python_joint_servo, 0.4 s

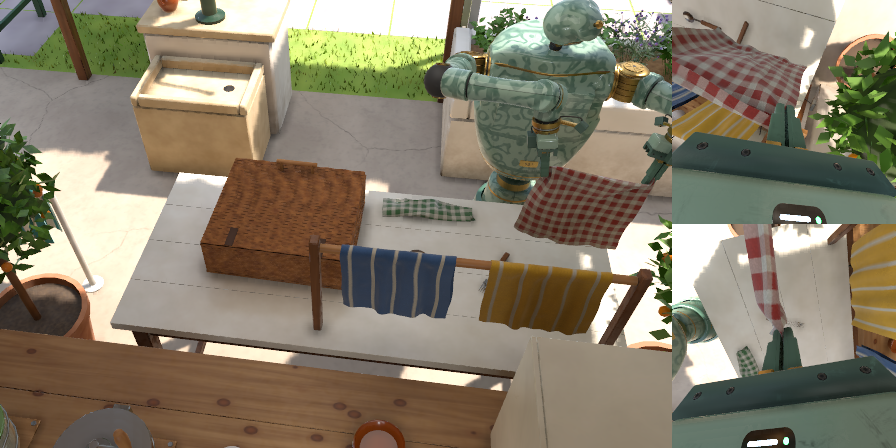R joints 122 22 -90 89 -105 104 127, 492 -41 379, 19 18 -96, 98 -3 19, 2. L joints 100 47 -60 98 143 -128 -79, 497 221 378, 21 -26 -94, 1 96 -27, 2. Torso joints 359. Base. Camera 1769 -405 1474, -67 -10 -73, -14 99 0
right.servo_j([2.127, 0.387, -1.573, 1.562, -1.839, 1.814, 2.219])
right.gripper.move(0.002)
left.servo_j([1.738, 0.824, -1.045, 1.709, 2.501, -2.241, -1.385])
left.gripper.move(0.002)
torso.move(0.359)
base.move(0.000, 0.000, 0.000)

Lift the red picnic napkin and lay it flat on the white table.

right.servo_j([1.966, 0.357, -1.398, 1.522, -2.075, 1.976, 2.141])
right.gripper.move(0.004)
left.servo_j([1.710, 0.807, -1.034, 1.669, 2.466, -2.239, -1.424])
left.gripper.move(0.003)
torso.move(0.361)
